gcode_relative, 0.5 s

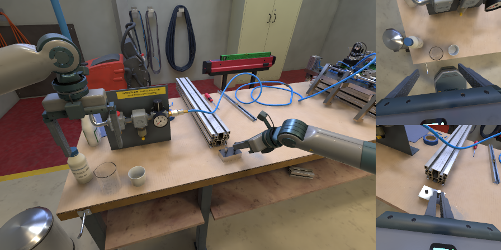R 659 -392 64, 67 23 -70, 31 -95 0, 11. L 601 123 230, 0 0 -100, 0 -100 0, 128. Camera 140 -26 587, 79 -22 -57, -27 -96 0

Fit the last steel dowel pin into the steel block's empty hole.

T1 G91 G1 X0.2 Y-1.0 Z-10.7 A0.0 B0.0 C0.0 S0.0
T2 G91 G1 X0.0 Y0.1 Z0.0
